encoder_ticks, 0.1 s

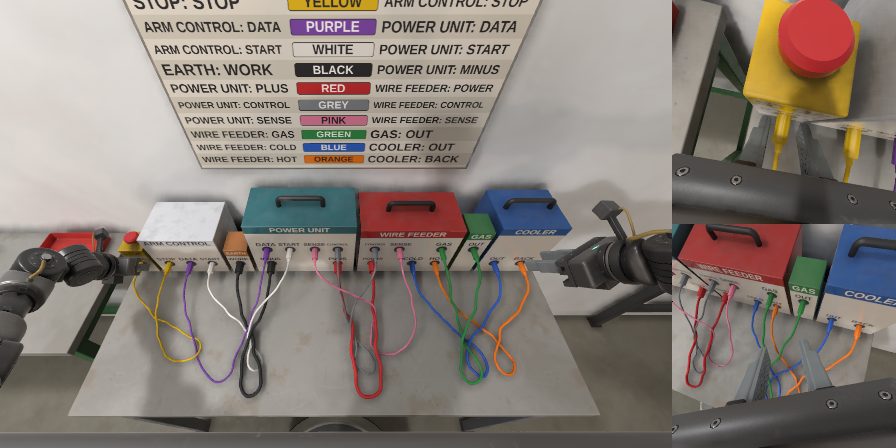R joints 66 88 -82 129 -42 -16 93, 435 -412 314, 51 28 -82, 47 -88 0, 34. L joints 25 44 -18 49 -43 -21 46, 569 587 60, 48 0 -88, 0 -100 -1, 31. Torso joints 930. Base. Head 0 51. Camera 126 -1 820, 62 0 -78, 0 -100 0
2797,3045,1113,3514,1574,1872,3109,34,2338,2553,1838,2603,1554,1811,2570,31,930,0,0,2048,2047,2633

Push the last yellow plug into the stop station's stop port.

2797,3046,1113,3515,1574,1871,3109,34,2297,2580,1864,2684,1530,1790,2616,31,930,0,0,2049,2047,2632
